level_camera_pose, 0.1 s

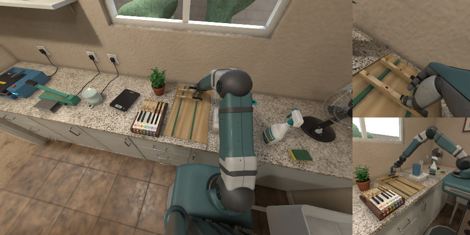R 139 681 685, -20 98 4, 22 0 97, 8, tips 15 30 125, 15 64 126, 7 43 74. Base. Head 10 56. Camera 757, 0 83 56, 100 0 0
R535670421480598504522500597008t500500500i500500500m500500500 B500500500 E500500

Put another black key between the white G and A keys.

R535675421480598504522500597009
